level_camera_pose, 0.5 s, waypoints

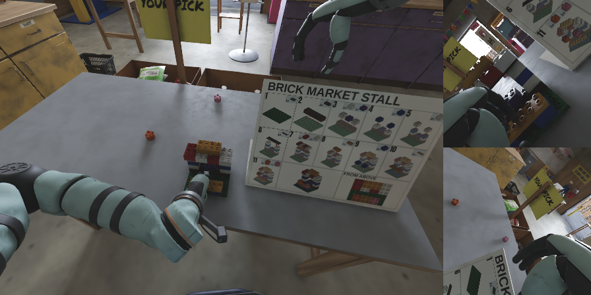R 168 150 332, 0 100 0, -49 1 87, 52, tips 13 7 104, 18 71 105, 3 71 105. L -41 459 226, 3 96 28, -12 29 -95, 20, tips 13 -16 91, 14 -60 95, 5 -37 62. Base. Camera 1270, 1 77 64, 100 -2 0
R542538333500600500451501587052t500500500i500500500m500500500 L490615307503596528488529405020t500500500i500500500m500500500 B500500500

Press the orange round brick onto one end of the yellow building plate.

R542537333500600500451500587052t500501500 L490611303503596528488528405021i500498497
